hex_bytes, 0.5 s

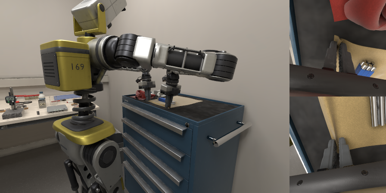R 134 205 762, -10 98 15, 83 0 56, 7. L 26 205 923, 10 99 -14, 82 0 57, 7. Base. Camera 614, 0 20 98, 100 0 0

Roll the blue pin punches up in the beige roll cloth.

7F881D7FE800800800F597FD8197FF800800800EE0800800800
